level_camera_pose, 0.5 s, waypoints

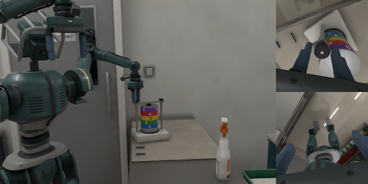R -230 29 866, 0 100 0, -64 0 -77, 110. L -24 341 1575, -1 100 0, 53 0 85, 38. Base. Camera 601, -1 18 98, 100 3 0
R443507467500600500436500423110 L494585644499600500553500585038 B500500500

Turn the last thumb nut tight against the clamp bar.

L494585644500600500549500587024
